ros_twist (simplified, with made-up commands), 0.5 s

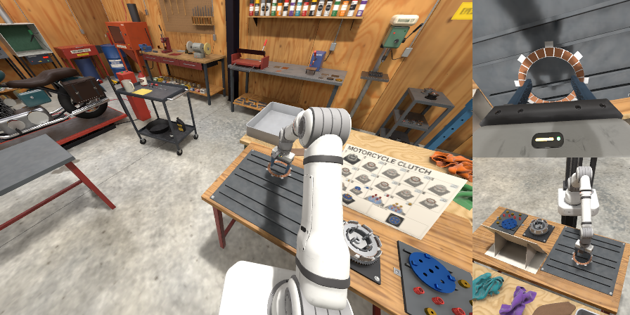R 665 27 930, 0 0 -100, 50 86 0, 80. Base. Camera 6 164 1584, 73 12 -68, 17 -99 0

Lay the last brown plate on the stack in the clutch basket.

twist: {linear: {x: -0.171, y: -0.160, z: 0.049}, angular: {x: 0.01, y: 0.00, z: 0.10}}
gripper: {position: 0.084}
cmd_vel: {linear: {x: 0.000, y: 0.000}, angular: {z: 0.000}}
